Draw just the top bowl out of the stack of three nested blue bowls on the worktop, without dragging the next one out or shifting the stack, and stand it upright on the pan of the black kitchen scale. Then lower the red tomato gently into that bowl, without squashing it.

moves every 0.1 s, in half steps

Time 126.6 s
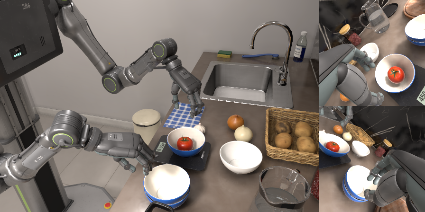C532 R477643394525597504595474516021t518536648i525575649m504575649r485576645l467578630e369644394 L519641465500600500430500571068t518487648i528401649m508401649r488452579l475454571e443633525

hold
hold
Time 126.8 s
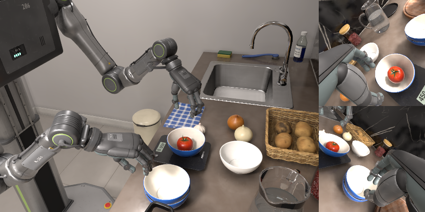C532 R476643394525597504595474516021t518536648i525575649m504575649r485576645l467578630e369644394 L518641465500600500430500571068t518487648i528401649m508401649r488452579l475454571e444632525

L499498501
hold
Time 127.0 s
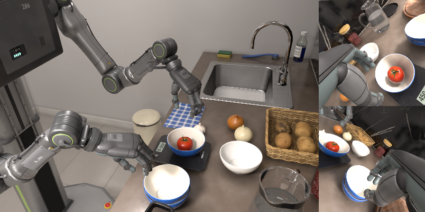C532 R476643394525597504595474516021t518536648i525575649m504575649r485576645l467578630e369644394 L518641465500600500430500571068t518487648i528401649m508401649r488452579l475454571e444632525

hold
hold
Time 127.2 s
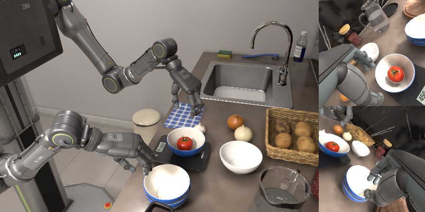C532 R476643394525597504595474516021t518536648i525575649m504575649r485576645l467578630e369644394 L519641465500600500430500571068t518487648i528401649m508401649r488452579l475454571e444632525

hold
hold
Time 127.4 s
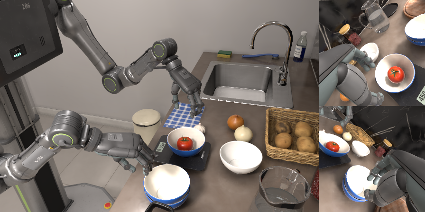C532 R476643394525597504595474516021t518536648i525575649m504575649r485576645l467578630e369644394 L519641465500600500430500571068t518487648i528401649m508401649r488452579l475454571e444632525

done
